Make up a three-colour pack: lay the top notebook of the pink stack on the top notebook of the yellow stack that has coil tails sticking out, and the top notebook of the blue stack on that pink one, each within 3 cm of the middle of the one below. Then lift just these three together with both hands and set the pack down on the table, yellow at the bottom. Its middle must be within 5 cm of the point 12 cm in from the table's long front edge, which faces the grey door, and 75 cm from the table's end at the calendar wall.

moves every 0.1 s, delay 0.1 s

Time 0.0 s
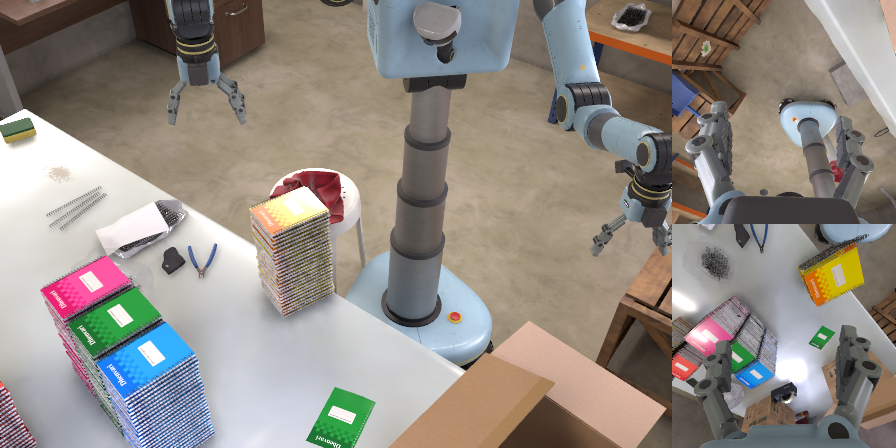C543 R436689527500600499599500511104e422623605 L631740490500600500401500489104e623709565

hold
R500497501 L500497500
R500491501e500491500 L500491500e500491500
R500482500e500482500 L500482500e500482500
R500475500e501475500 L500474501e500476500
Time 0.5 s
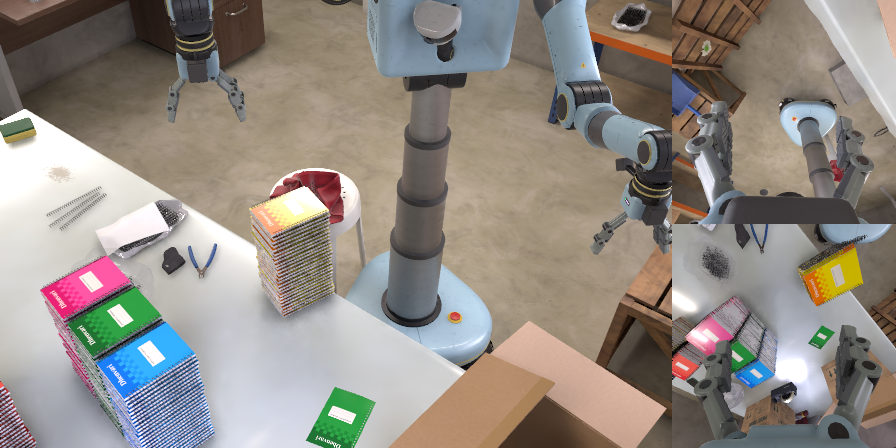C543 R436687527500600499599500511104e422621605 L631738490500600500401500489104e623708565

R501472501e502474500 L500472501e500475499
R501475501e501476500 L500475500e500477500
R500478501e500478500 L500479500e500479500
R500479500e500479500 L500479501e500479500
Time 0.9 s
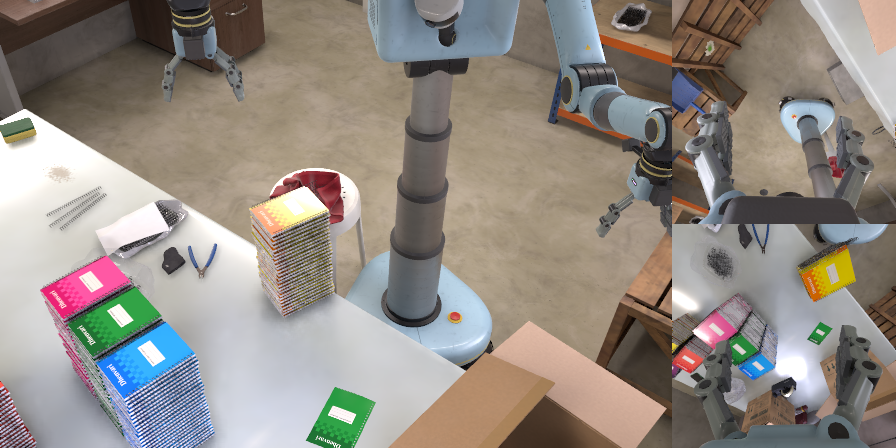C543 R436676527500600499599500511104e422611605 L631727490500600500401500489104e623698564

R500479500e500479500 L500478501e500479500
R500481501e499481500 L500481501e500480501
R500487501e497485499 L500488501e500483502
hold
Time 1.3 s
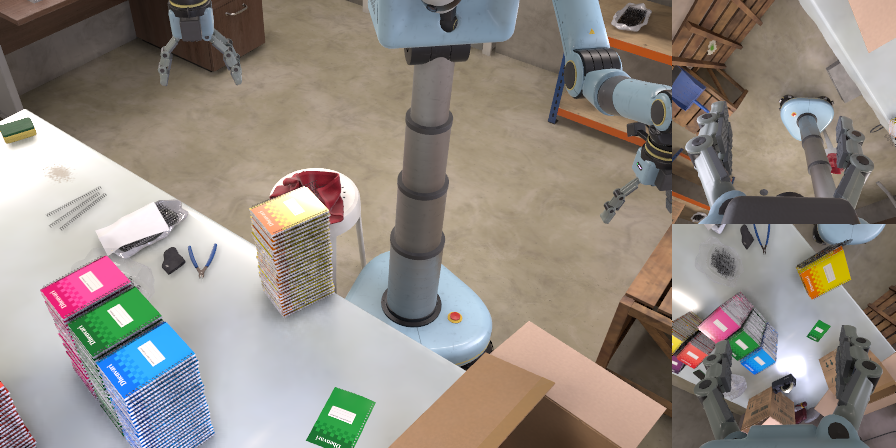C543 R436668527500600499599500511104e422602605 L631719490500600500401500489104e623689564

L500499500
hold
hold
hold
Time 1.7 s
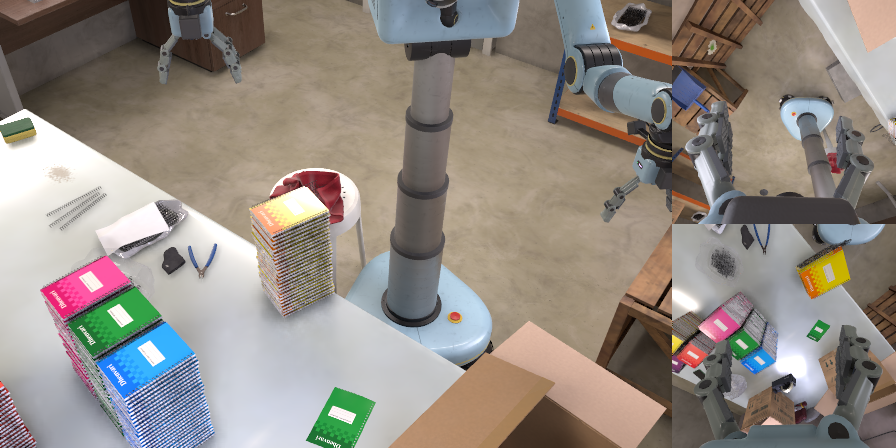C543 R436667527500600499599500511104e422600605 L631718490500600500401500489104e623687565

R504508502499496501500
R507517504498491503500
R510526505497487504500
R512530506497484505500
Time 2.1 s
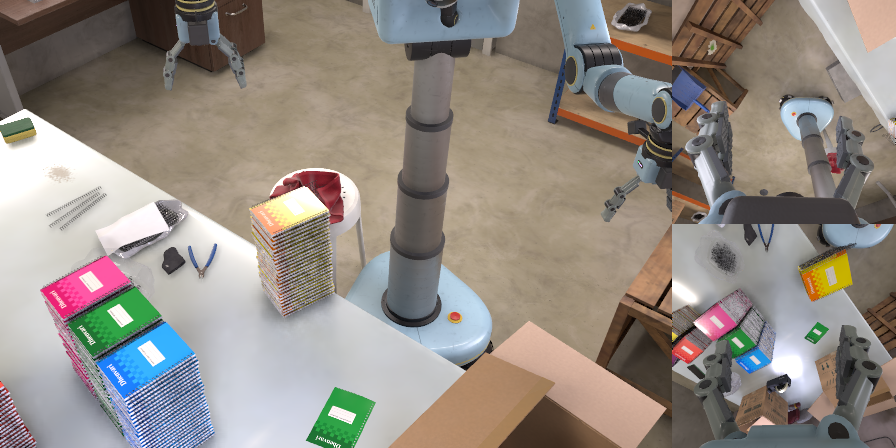C543 R438672528498600498598503519104e420603605 L631718490500600500401500489104e623687565

R513533507498483505500
R513532507498482506500
R513532507498482506500
R512532508499483506500
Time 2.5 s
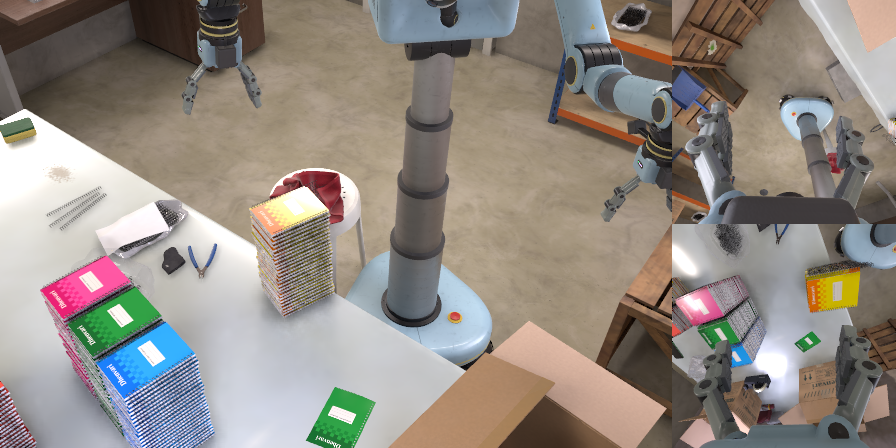C543 R443686530491599493590512543104e416613606 L631718490500600500401500489104e623687565

R511533508500483506500
R510532508499482506500
R510532509499482505500
R509532510499483504500
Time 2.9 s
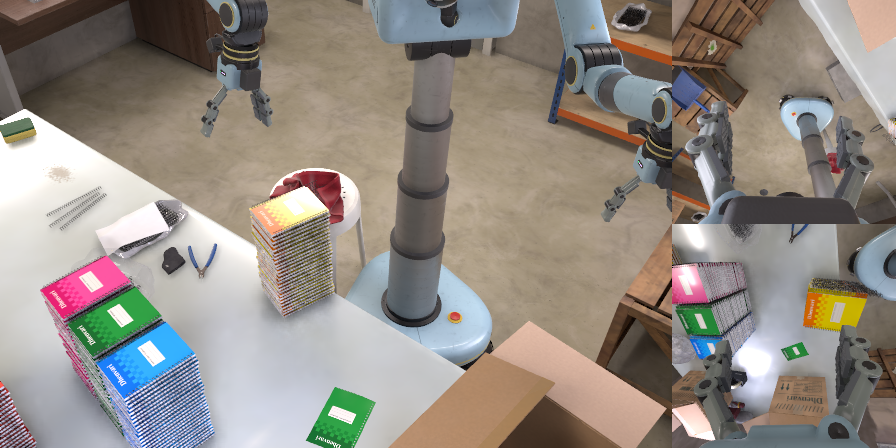C543 R447700534484598488574520564104e414620604 L631718490500600500401500489104e623687565

R508533511500483505500
R509533511500482504500
R510532511500482504500 L501500500
R510533512499482503500
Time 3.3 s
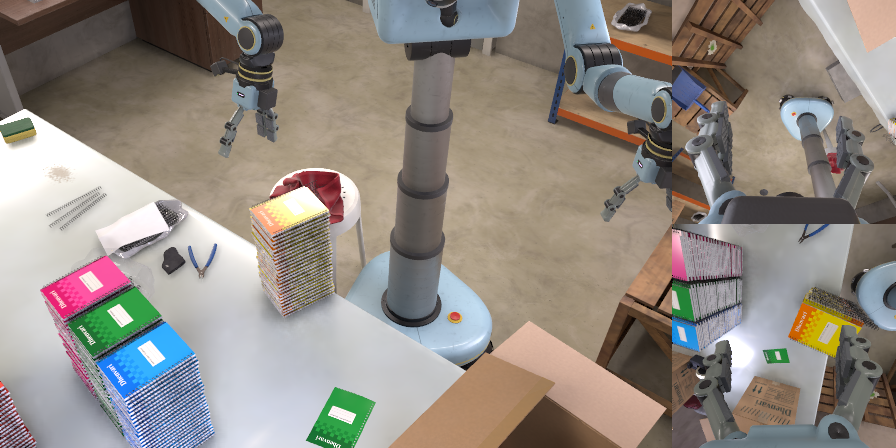C543 R451714538482597483554524581104e412629603 L631718490500600500401500489104e623687565

R510532512498482502500e496530508
R511532512498482501500e495530511
R510531512497482501500e497526509
R511531512497482501500e498525514
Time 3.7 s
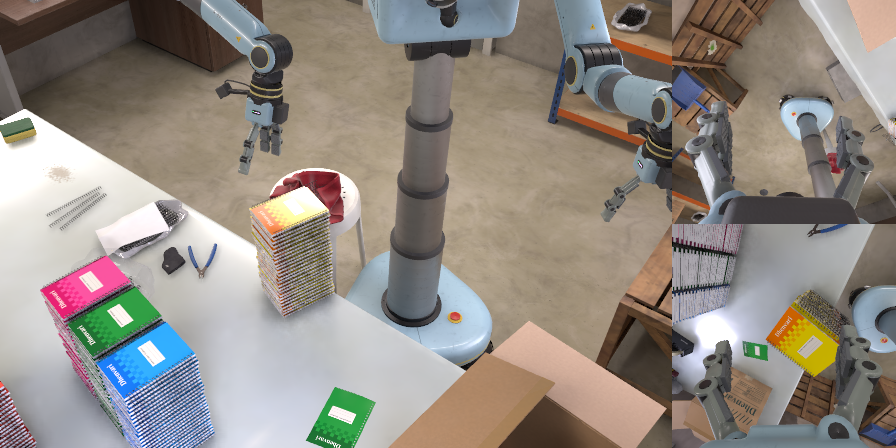C543 R455728543484596476530528591104e411639605 L631718490500600500401500489104e623687565

R512529511496482499500e499515507
R513528511496482498500e499515511
R514526510495482498500e499515514
R513524509493484497500e499507506
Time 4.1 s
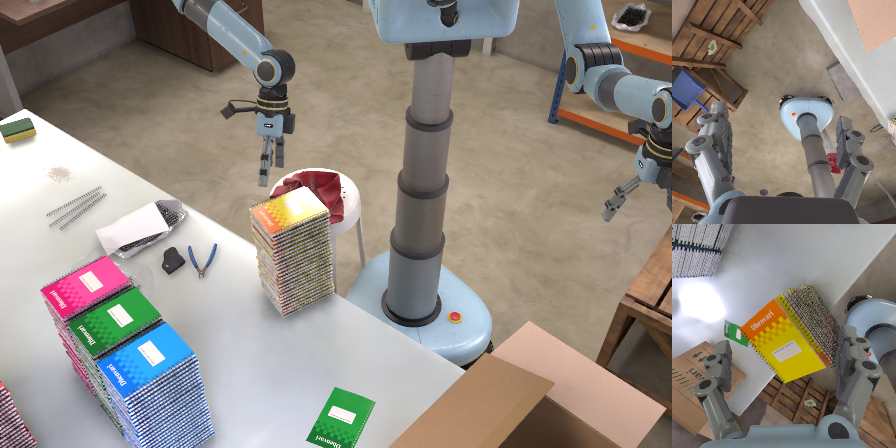C543 R460740547493594467506533594104e410647610 L631718490500600500401500489104e623687565

R513520508492484497500e500492493
R513517507491484497500e500499501
R513515505491484496500e499511514
R512513505490485496500
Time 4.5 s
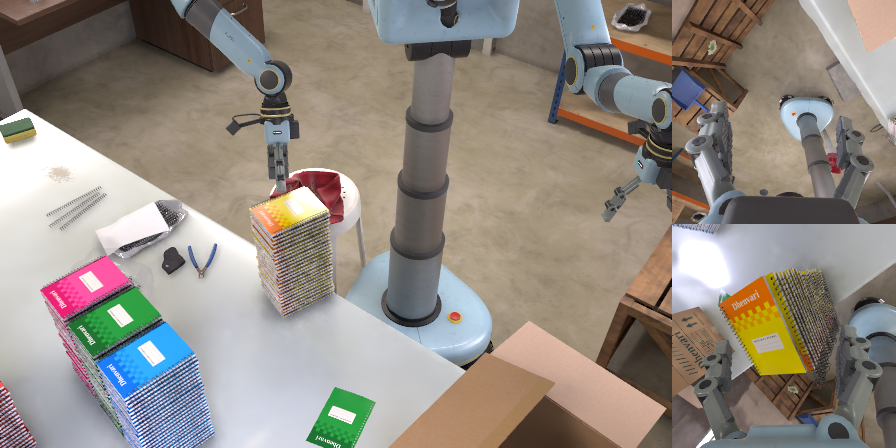C543 R465749551505589456486545588104e410648611 L631718490500600500401500489104e623687565

R510509505491488497500
R508506504493491497500
R505502501496495498500
hold
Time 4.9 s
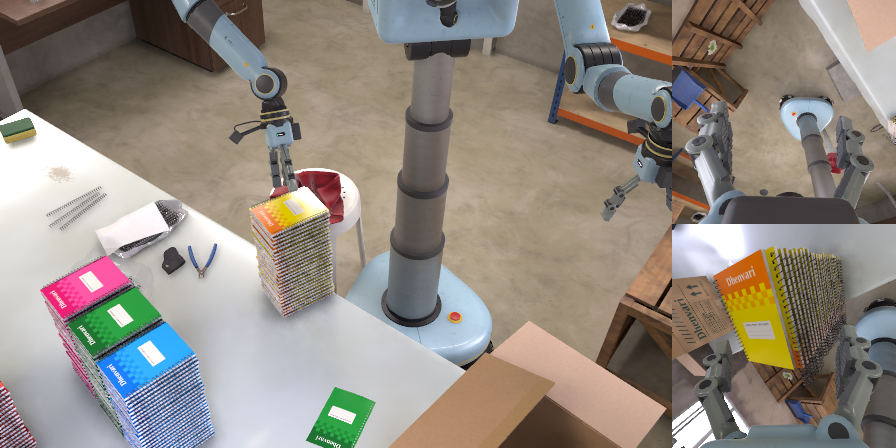C543 R469752552517583447474556579104e410656622 L631718490500600500401500489104e623687565

hold
hold
hold
hold
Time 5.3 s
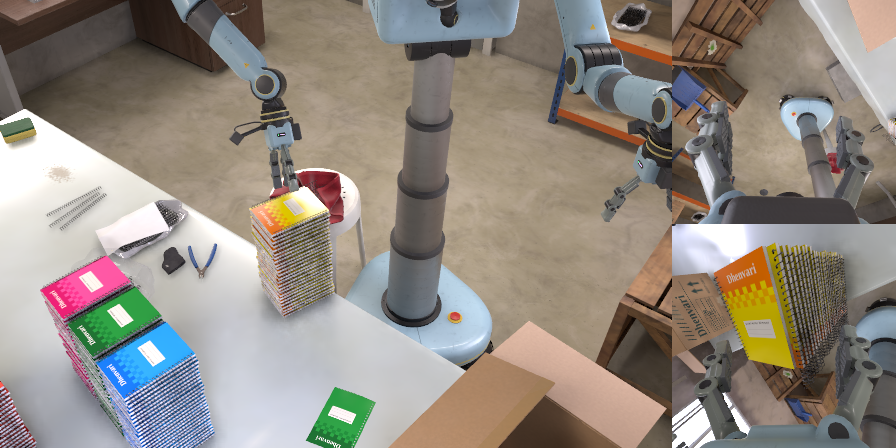C543 R469752552518583447474556579104e410655621 L631718490500600500401500489104e623687565

R498505500500500501500
R498510500
R498515501
R498517502
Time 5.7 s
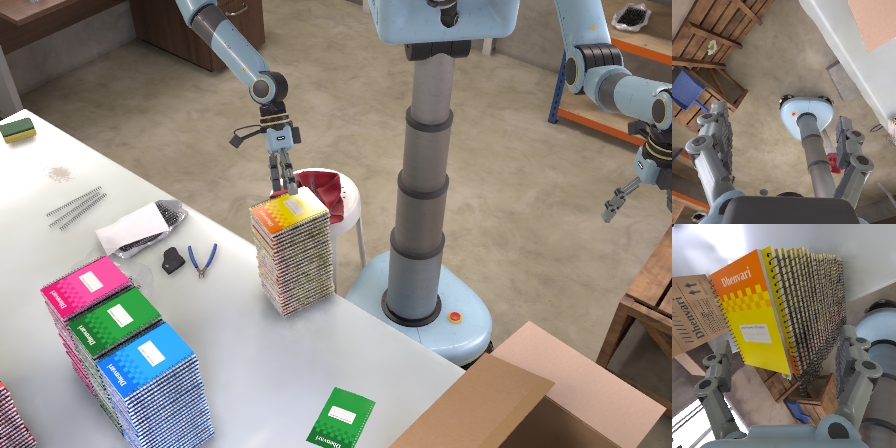C543 R468755552517583447474556579104e411663630 L631718490500600500401500489104e623687565

R499514501
R501508500
hold
hold
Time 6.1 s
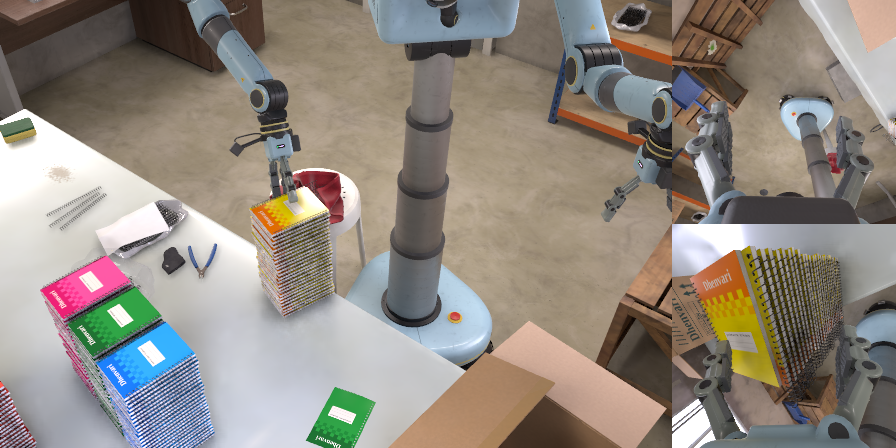C543 R468760552517583447474556579104e417676640 L631718490500600500401500489104e623687565

hold
hold
R500500500
R500501500
R500503500
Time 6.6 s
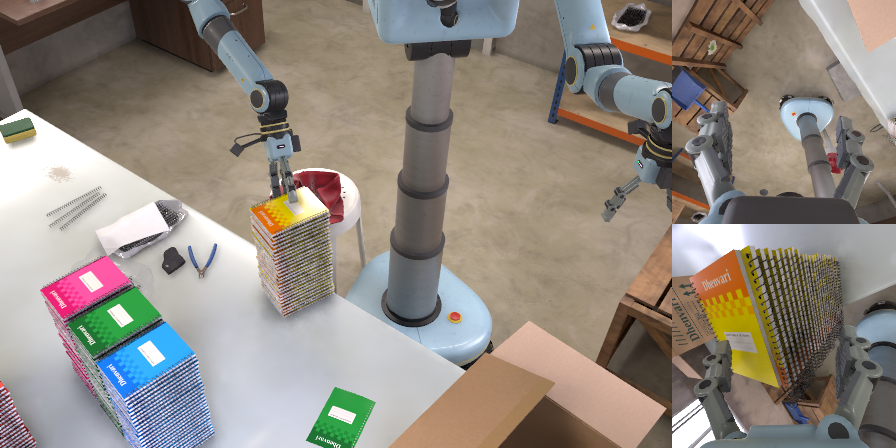C543 R468760552517583447474556579104e417676641 L631718490500600500401500489104e623687565

R500504501
R500505501
R500505500
R500505500
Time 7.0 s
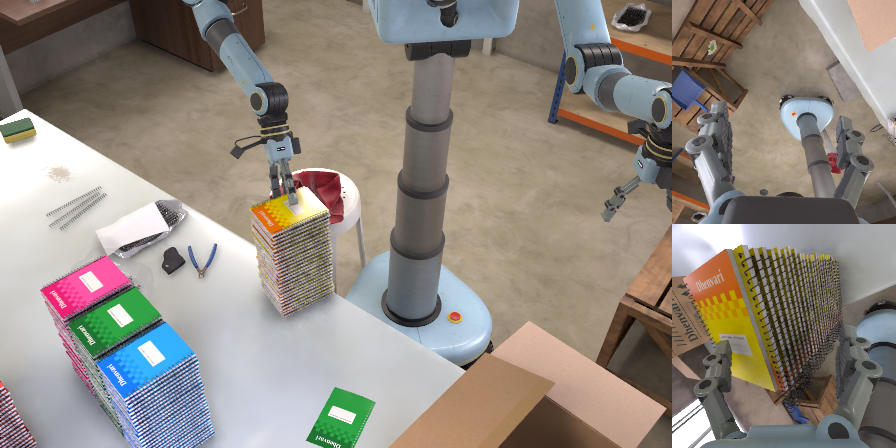C543 R468762552517583447474556578104e419679643 L631718490500600500401500489104e623687565

R500504501
R500504501
R500504500
R500499500
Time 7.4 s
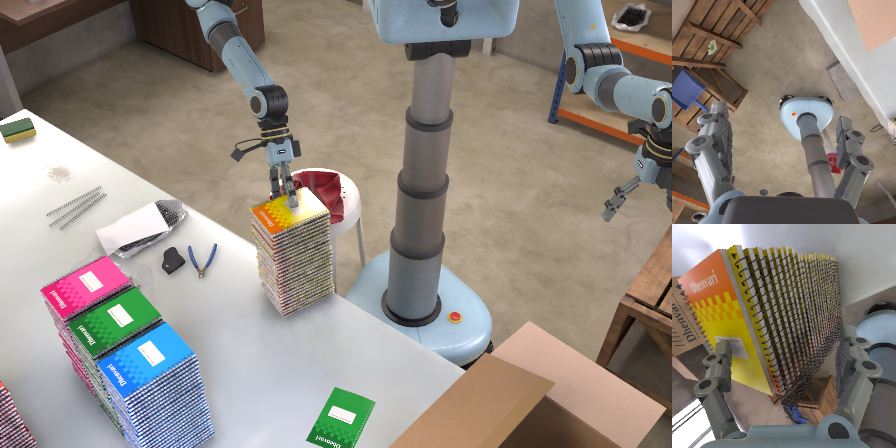C543 R468764552517583446474556578104e421682645 L631718490500600500401500489104e623687565

hold
hold
hold
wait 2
R500501501
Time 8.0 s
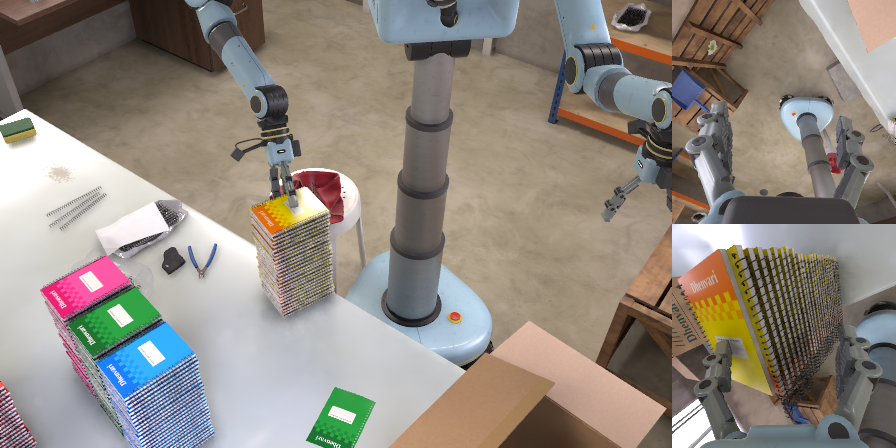C543 R468763552517583446474556578104e421682645 L631718490500600500401500489104e623687565

R501502501
R504502503
R508501504
R512501506
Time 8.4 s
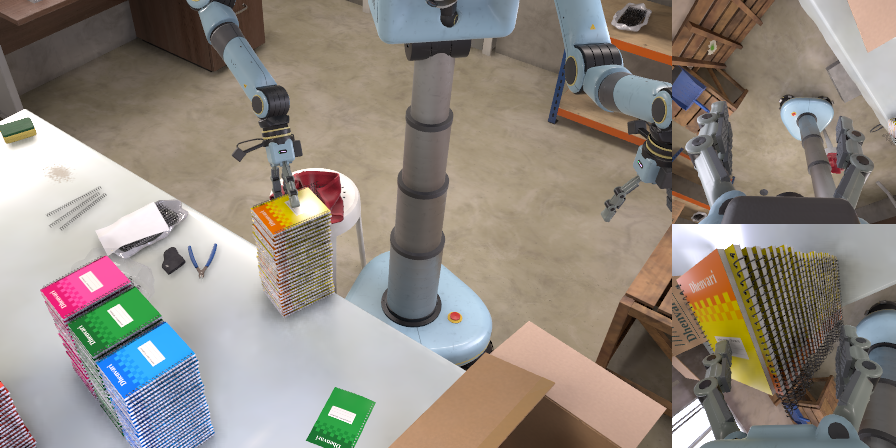C543 R469764553517582446474557578104e422683646 L631718490500600500401500489104e623687565

R516500507501500500500
R517500508
R517500508
R514501508
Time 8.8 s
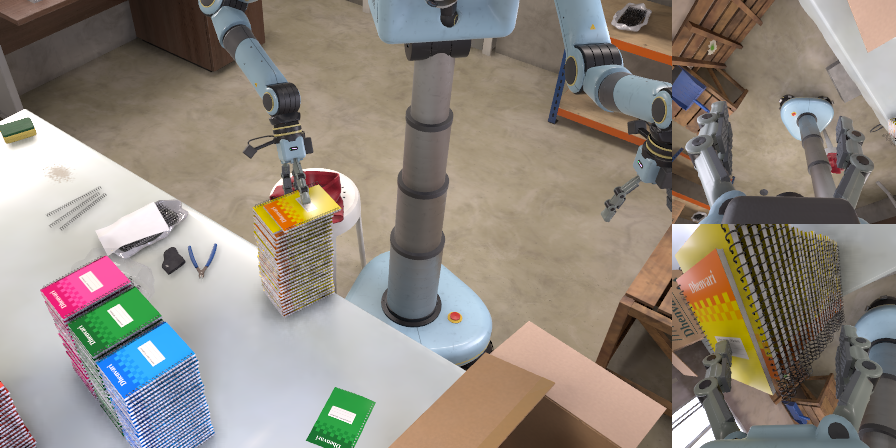C543 R475764555517583446474556578104e428689651 L631718490500600500401500489104e623687565

R511501506
R507500504
hold
hold
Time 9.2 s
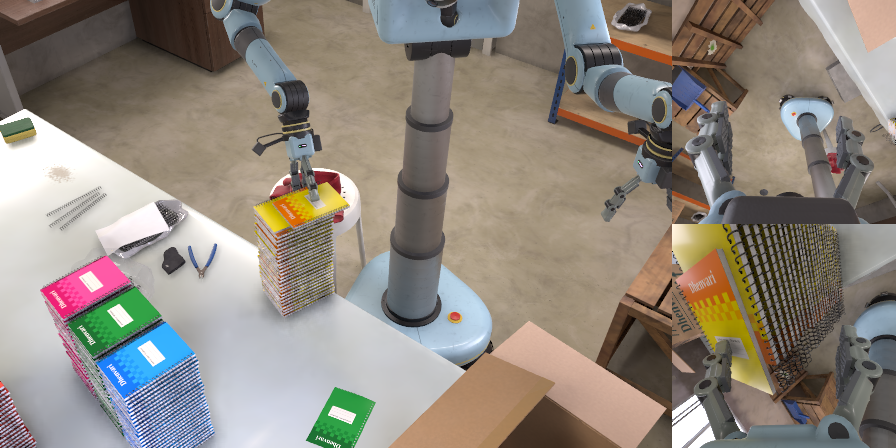C543 R479764557517583446474556578104e434694656 L631718490500600500401500489104e623687565

R500501500
hold
hold
R499495502
R498490504
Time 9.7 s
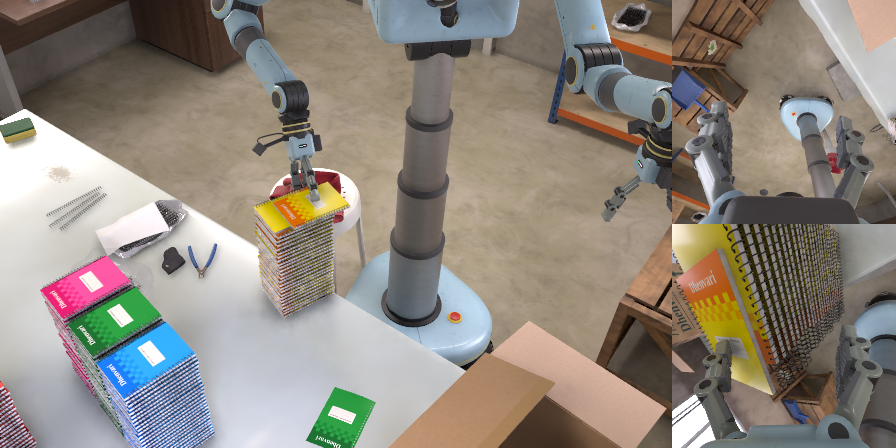C543 R479764557517583446474556578104e434694656 L631718490500600500401500489104e623687565

R498487505
R499487504
R500491503
hold
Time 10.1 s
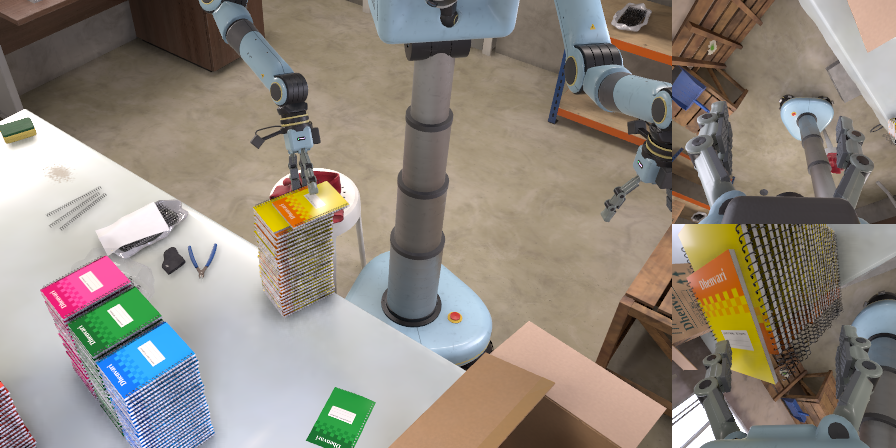C543 R479759559517583447474556579104e427687653 L631718490500600500401500489104e623687565

hold
hold
hold
R494493497500501504500
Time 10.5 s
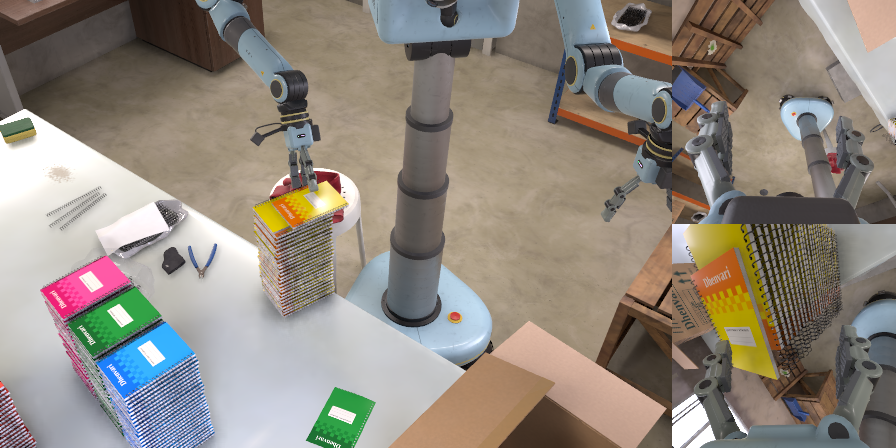C543 R479759559517583447474556579104e426686652 L631718490500600500401500489104e623687565

R487486493499501508500
R481479489498502512500
R476475487497504514500
R473472484495506514500
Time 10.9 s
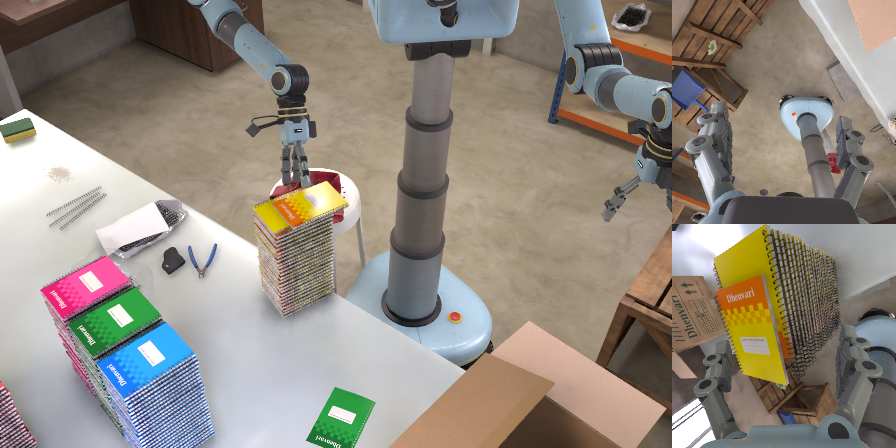C543 R473752556506583445469554578104e421681647 L631718490500600500401500489104e623687565

R472472481493507512500
R472474478491508510500
R472477477490508509500
R476481479490507506500
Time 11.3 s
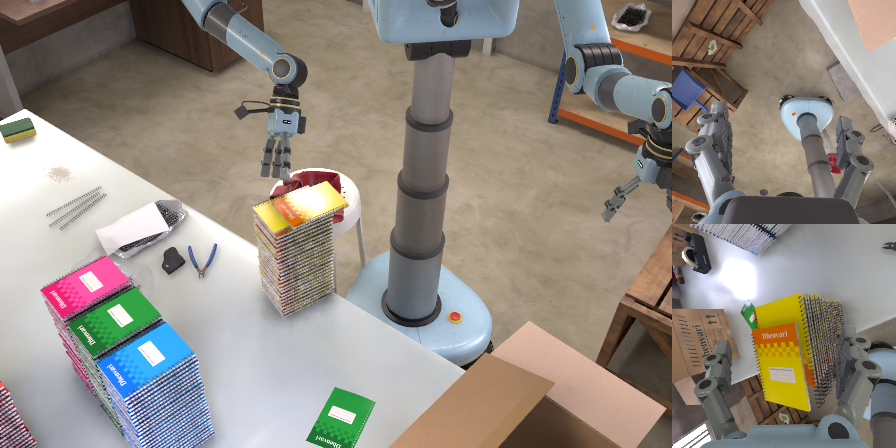C543 R462741548487577437468556576104e414669634 L631718490500600500401500489104e623687565

R482486483491506504500
R489492491
hold
hold
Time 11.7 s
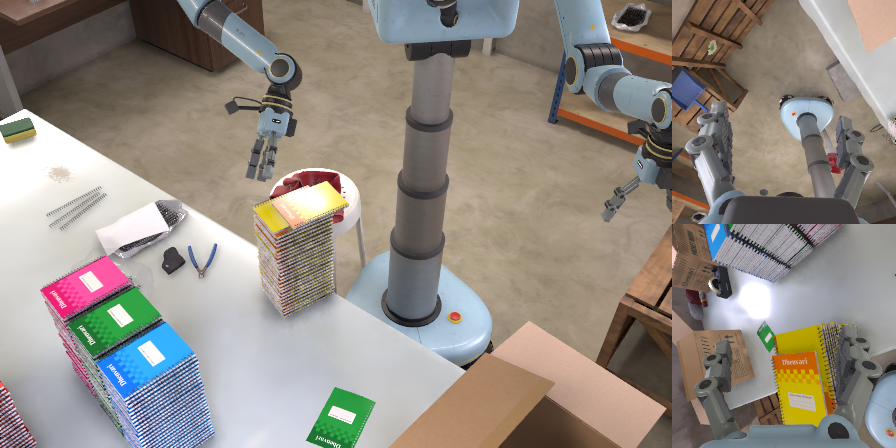C543 R455737542479570432470562572104e412664628 L631718490500600500401500489104e623687565

hold
hold
hold
R500499499499500500500
R498498492496500499500
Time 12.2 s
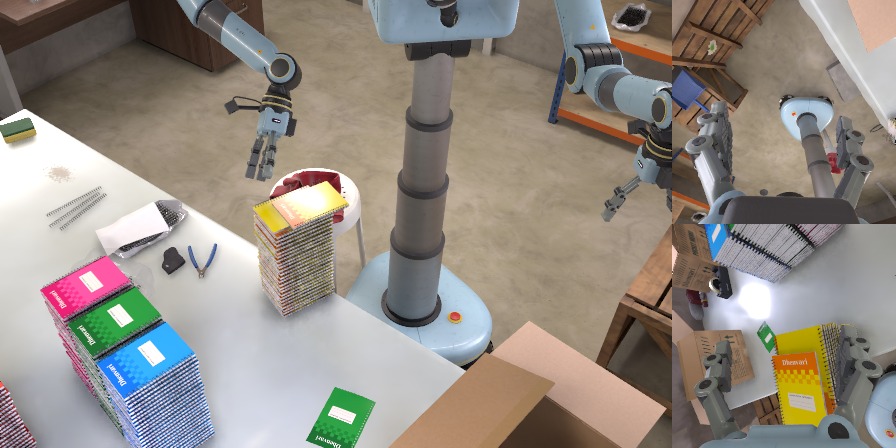C543 R455737542479570432470562572104e411663627 L631718490500600500401500489104e623687565

R493495481492501498500
R488490467488501497500
R483484455483500496500
R479479447479498495500
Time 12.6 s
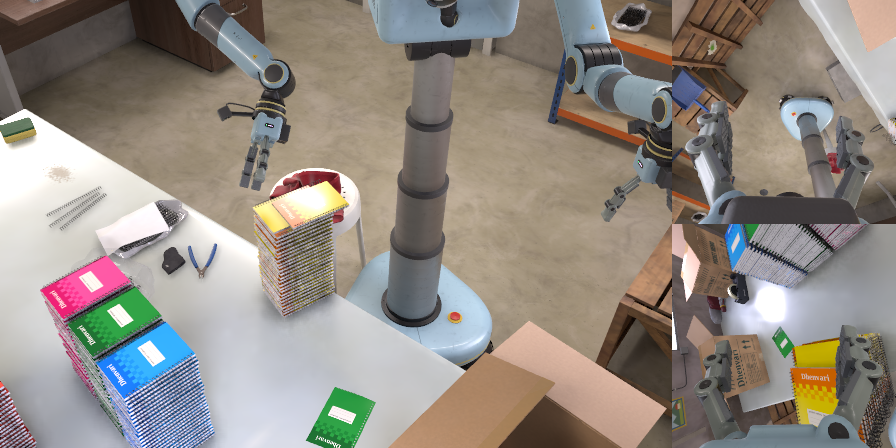C543 R452734532481561423473572564104e412665628 L631718490500600500401500489104e623687565

R475475443477496495500
R471472442478494495500
R468471444480492495500
R465474449484491496500
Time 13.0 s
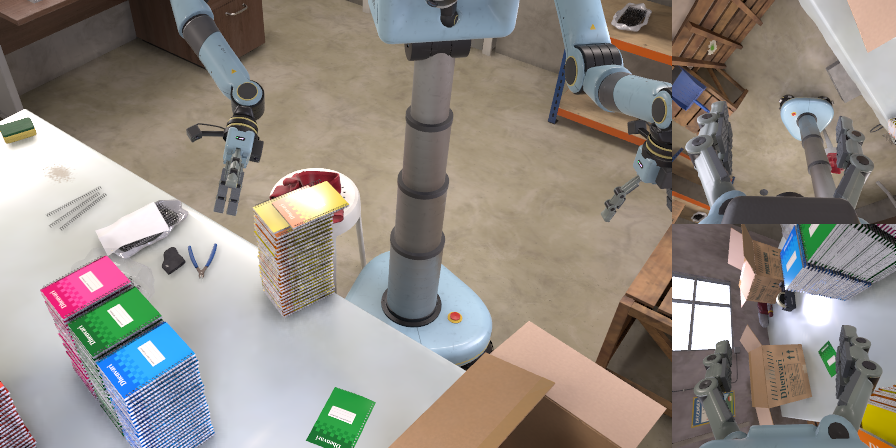C543 R441723508490536407477590538104e413668625 L631718490500600500401500489104e623687565

R462482457489490497500
R458492466496490498500
R453503475504492498500
R447513485510496498500
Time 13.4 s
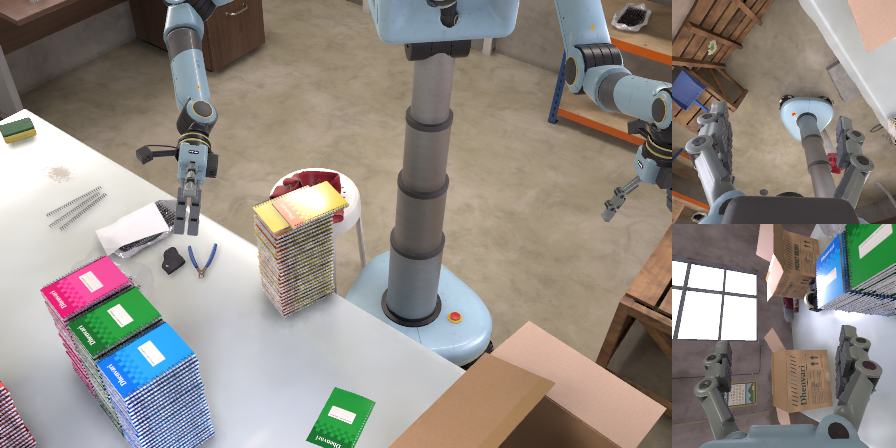C543 R425717490505526403477594524104e415674621 L631718490500600500401500489104e623687565

R443522495515500497500
R441528505519504496500
R442532514522508494500
R446532521522510494500
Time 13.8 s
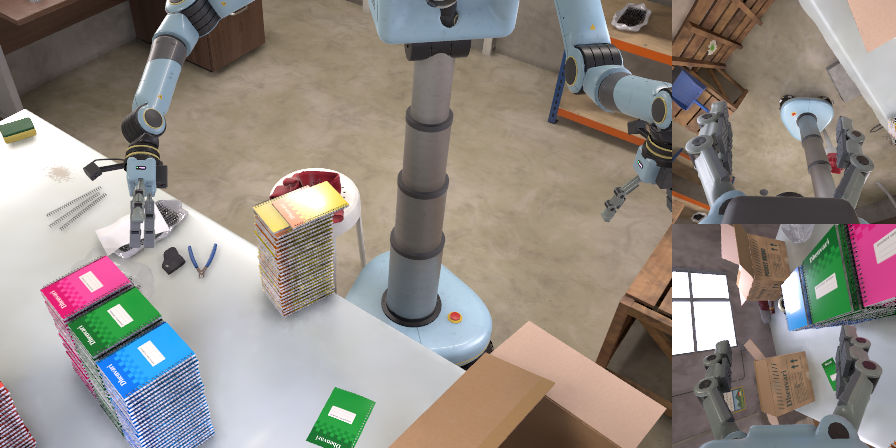C543 R402727489506546412482588544104e417678614 L631718490500600500401500489104e623687565

R453531525521511494500
R462527526519512494500
R472520523515511495500
R481513517511508497500
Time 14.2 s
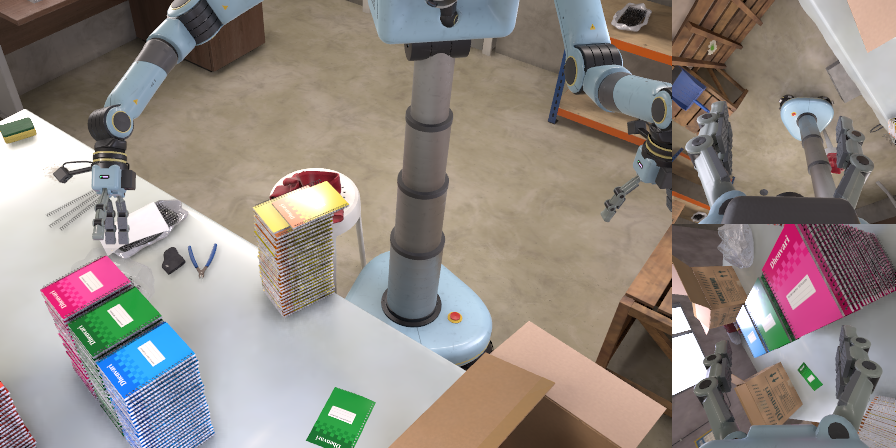C543 R384739498499569428498572569104e419680609 L631718490500600500401500489104e623687565

R489507511506504499500
R496503504
R499501501501501500500
hold
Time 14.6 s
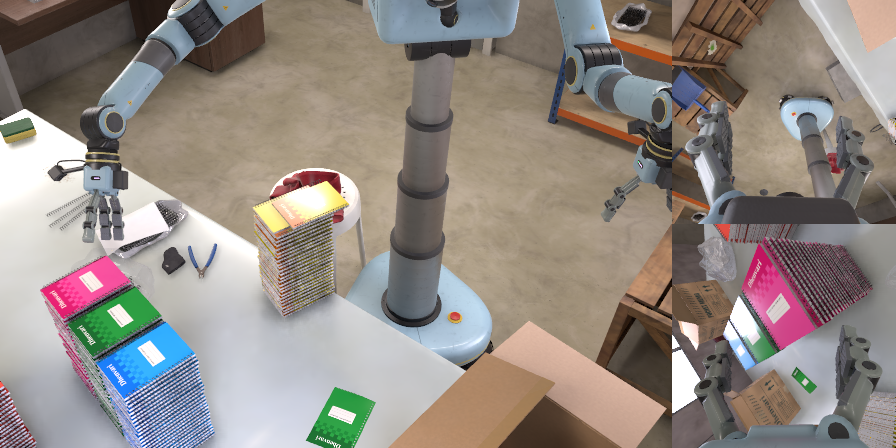C543 R380742502497574433503567574104e419680607 L631718490500600500401500489104e623687565

R501499500500500500500
R501500500 L500500501
R500505501e500505501 L500505501e500506500
R500513501e499514501 L500514500e500514500
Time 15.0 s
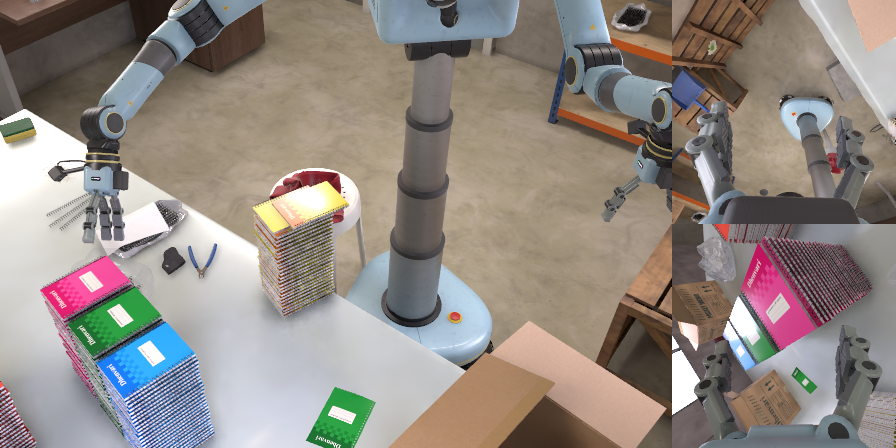C543 R380742501497574433503567574104e420680607 L631718490500600500401500489104e623687565

R500521500e500521500 L500522500e500522500
R500525500e501525499 L500525500e500524500
R500524500e501524499 L500524500e500523501
R500520500e500521500 L500520501e500521500
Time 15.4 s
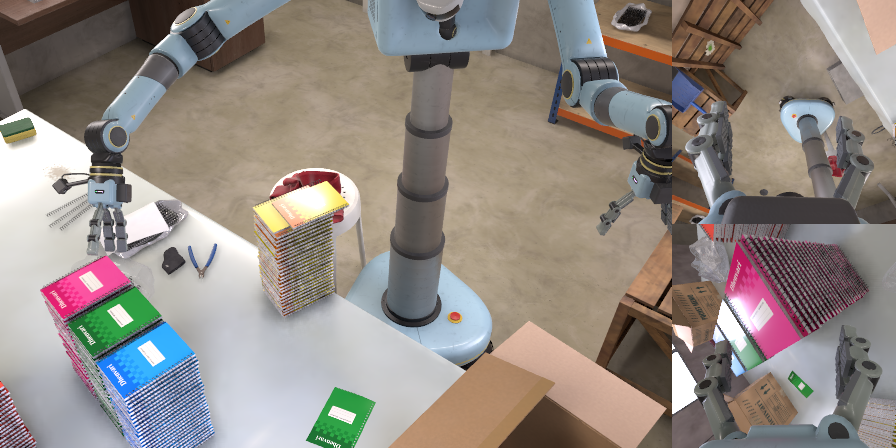C543 R380751502497574433503567574104e420688607 L631728490500600500401500489104e623695565

R500512500e498514502 L500512501e500516499
hold
hold
hold
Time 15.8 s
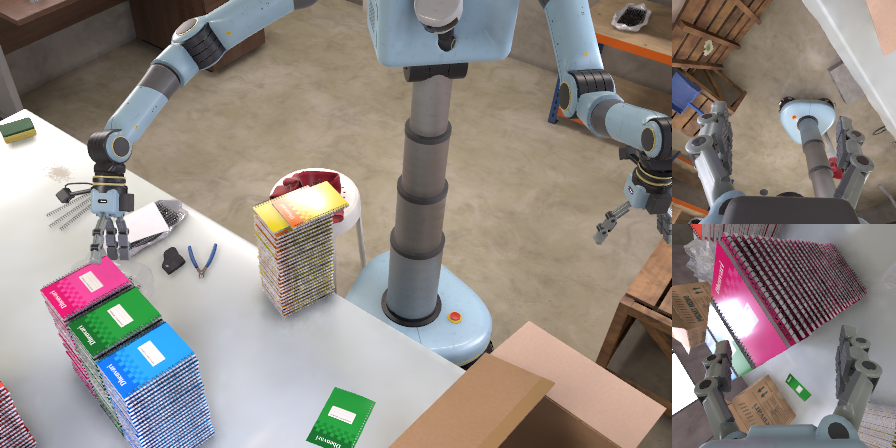C543 R380756501497574433503567574104e419694607 L631732490500600500401500489104e623701565

hold
hold
R499506499
R497512498
R498514497
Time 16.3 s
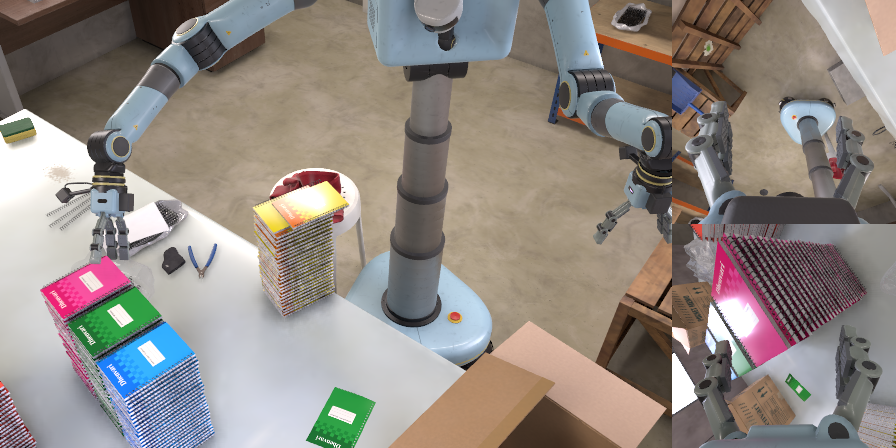C543 R379756501497574433503567574104e420694606 L631732490500600500401500489104e623701565

R499510498
R500506500
hold
hold
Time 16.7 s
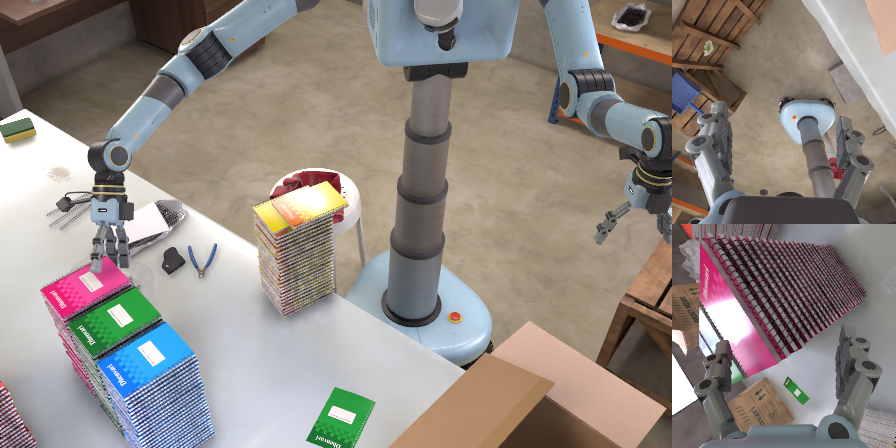C543 R379761500497574433503567574104e423698603 L631732490500600500401500489104e623701565

hold
R500500500
R500502500
R500504500
R501505500
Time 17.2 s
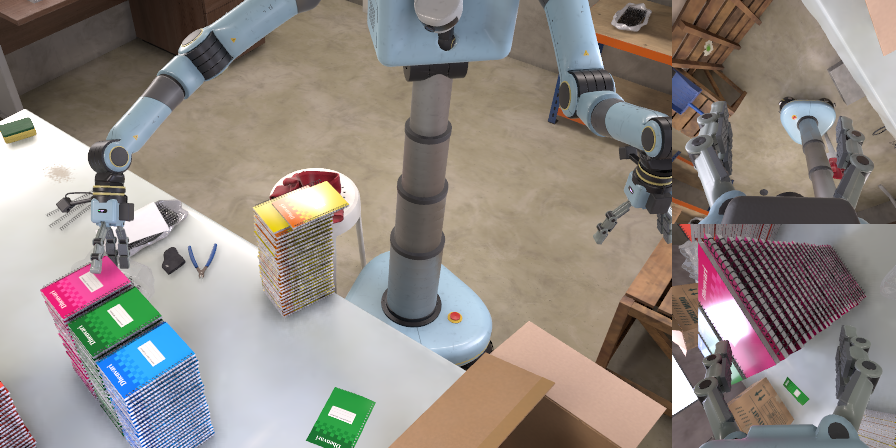C543 R378762500497574433503567574104e423698603 L631732490500600500401500489104e623701565

R501504500
R500504501
R500504501
R500505501
